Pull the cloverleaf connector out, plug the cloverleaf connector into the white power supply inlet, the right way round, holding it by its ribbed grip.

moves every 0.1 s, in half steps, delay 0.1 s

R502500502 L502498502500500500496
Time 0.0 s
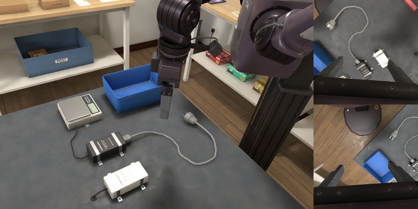C540 R533576463500600500485500401110e578498530 L513599371500600500485500401110e583517346

L498504504500496500500
L491512507500492500487
L483522510500486498500
L476530516500480496482
L468540519500474496500
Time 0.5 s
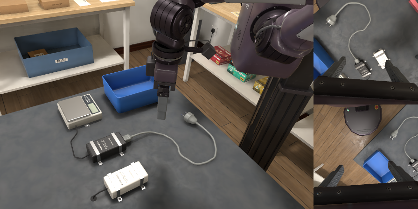C540 R533576463500600500485500401110e578498530 L509604374502600500496501400085e576518346

R504498502 L462548523500468496487
L460552524500466496500
L458552524502466496488
L458554524502466498500
L458554524500464498489
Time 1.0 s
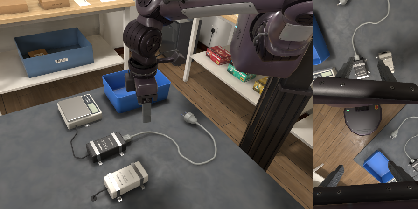C540 R533576463500600500485500401110e578498530 L498617379506600502525501403060e561521348

L460558524500466496500e430532514
L462566525500468496495e433544510
L470568521502474498500
L483564514502482500500e458546500
L493552509500490500500e471548491
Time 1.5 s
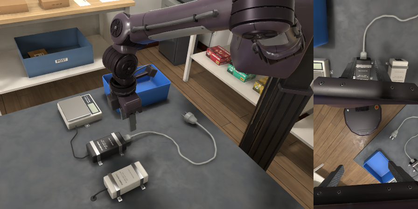C540 R533576463500600500485500401110e578498530 L487635385509599505552500414044e543530352

L502538504e483538490
L504520504e492520495
hold
L502498502
hold
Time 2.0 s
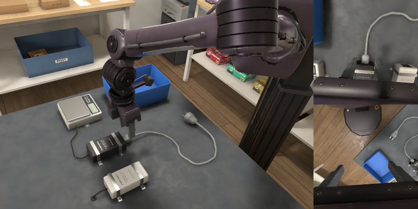C540 R533576463500600500485500401110e578498530 L487643386509599505554500416044e539538350

hold
hold
hold
L504496502
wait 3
L504508502
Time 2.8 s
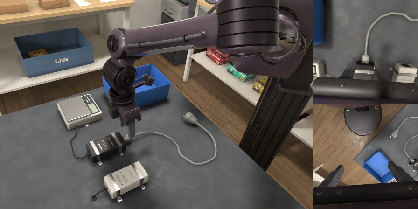C540 R533576463500600500485500401110e578498530 L487642386509599505554500416044e539538350

L504520502
L504528502e490522495
L504530502
L504528500
L504522502
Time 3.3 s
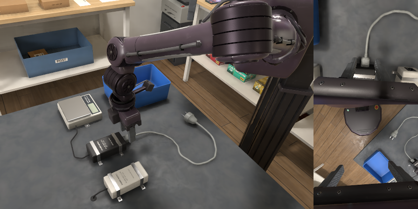C540 R533576463500600500485500401110e578498530 L487648386509599505554500416044e537541349

L506516503
L504514502e496514496
L504508502e496512498
hold
hold
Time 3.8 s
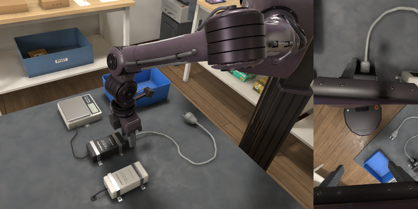C540 R533576463500600500485500401110e578498530 L488654386509599505554500416044e536544349

L502496502500500502460
L502498502500500500460
L502498500500500500460
hold
L502498502500500500469
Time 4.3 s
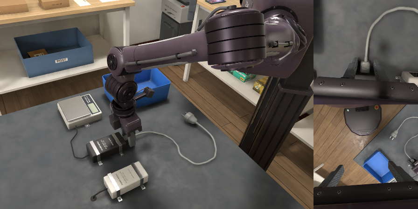C540 R533576463500600500485500401110e578498530 L488653386509599506554500416024e536544349

hold
hold
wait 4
L508498505
L511498507e503512492
L517498512e505520486
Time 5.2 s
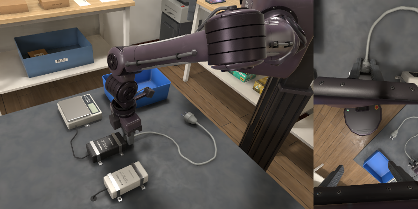C540 R533576462500600500485500401110e578498530 L488653386508600505554500416022e537545348

L525498514e505520488
L530498519e505522488
R506498505 L532498519e505526486
L517498510
hold
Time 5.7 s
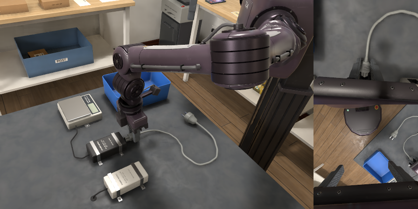C540 R533576463500600500485500401110e578498531 L493653390509599505554500416022e539550345

hold
R502500500 L500498500
hold
hold
hold
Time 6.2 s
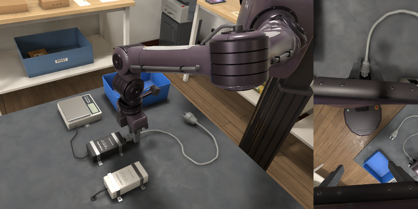C540 R533576463500600500485500401110e578498530 L493653389509599506554500416022e539550345

R502500502 L504498502
L504498502
hold
hold
L508484501e507504493
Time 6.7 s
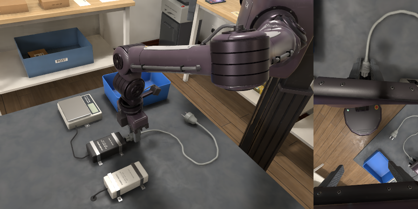C540 R533576463500600500485500401110e578498530 L493653389509599506554500416022e539550345

L516470495
L528474474e534494477
L540482453e549492470
L550492438500498502500e566506462
L553500428e576530457
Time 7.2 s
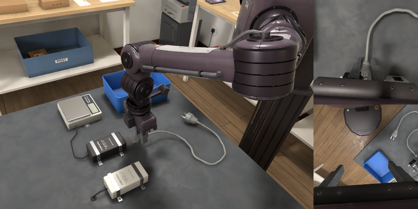C540 R533576463500600500485500401110e578498530 L500648382508600506554500416022e547550339

L553504428498498500500e576546461
R502498502 L548504436e571568468
L532506455e548564482
L514512473e518530496
Re496498498 L506512482e498458502
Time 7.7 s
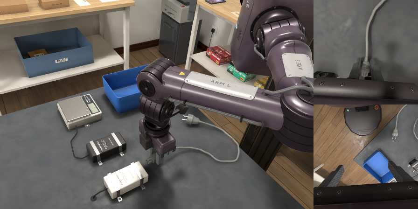C540 R533576462500600500485500401110e577497530 L511651365508600506555500417022e568567329

L504510482e489420509
L498506478e493436507
L495508486e494482503
hold
L500500498
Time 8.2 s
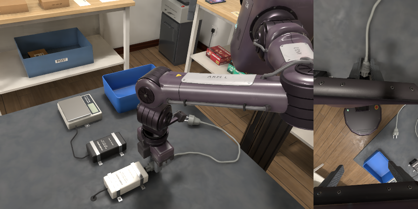C540 R533576463500600500486500401110e578498530 L509653362508600505555500417022e566556330

hold
hold
L502496500e494492503
L498498498502500500500e491484505
L498498496e493480505
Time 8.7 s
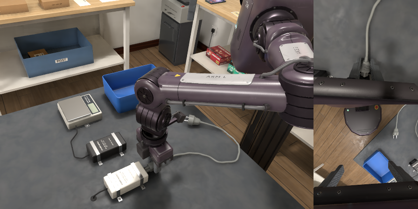C540 R533576463500600500485500401110e578498530 L509653362508600505555500417022e565555330

L498498498e491484505
L496496498
L498498498
hold
hold
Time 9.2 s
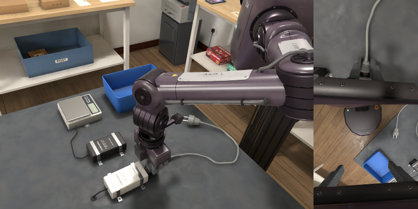C540 R533576463500600500485500401110e578498530 L508653361508599506555501417022e564552331

hold
hold
hold
L502498500
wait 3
L498498496
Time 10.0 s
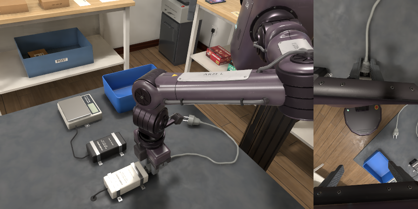C540 R533576463500600500485500401110e578498530 L507653360508599506555501417022e564552331

L493498493498500502500
L489498491
L485498489498500504500
L481498486
L477498486
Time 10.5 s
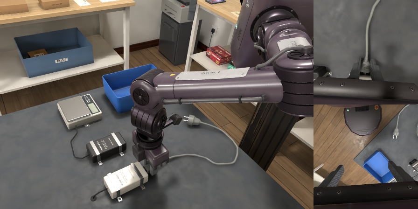C540 R533576463500600500485500401110e578498530 L506653360508599506555500416022e562551332

L479498486495498506500
hold
hold
hold
L491498493498500504500
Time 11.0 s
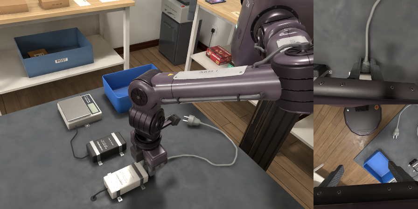C540 R533576463500600500485500401110e577498530 L505653359508599506555500417022e561551332

L496498496
L502498500498500502500
L506498503500500500500
L506498503
hold
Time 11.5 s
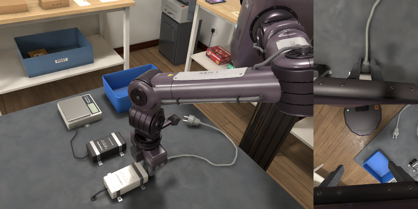C540 R533576462500600500485500401110e578498530 L505653359508599506555500417022e562551332

hold
hold
L504498500
L504498500500500500524
hold
hold
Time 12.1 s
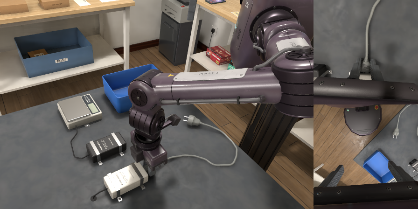C540 R533576463500600500485500401110e578498530 L505653359508600506555500417022e562551332

hold
hold
hold
hold
L500486500
L500472500
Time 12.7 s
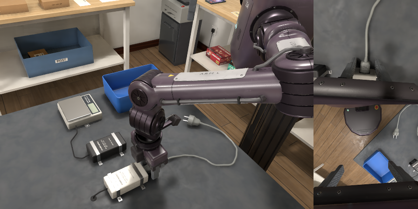C540 R533576463500600500485500401110e578498530 L506653359508599506555500417046e562551332

L502458500
L504446500e509466507
L506436503e509448513
L509432507e515442515
L513438507e514444517
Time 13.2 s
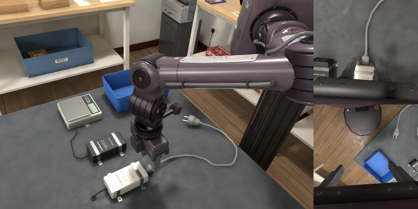C540 R533576462500600500485500401110e578498530 L505641359508600506555500417046e565545333

L513448507e515460513
L512462505
L510474503
L504486502
hold
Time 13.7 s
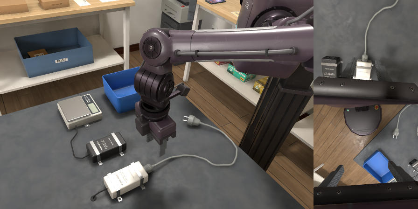C540 R533576462500600500485500401110e578498530 L508629360508600506555500417046e570535336

hold
hold
hold
hold
hold
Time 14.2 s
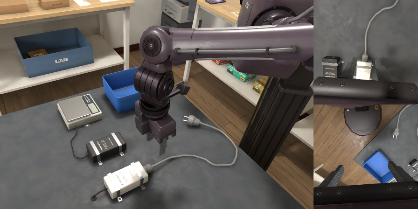C540 R533576463500600500485500401110e578498530 L508629360508599506555500417046e570535336

hold
hold
hold
hold
hold
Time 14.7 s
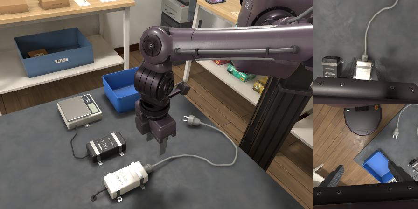C540 R533576463500600500485500401110e578498530 L508629360508599506555500417046e570535336

done
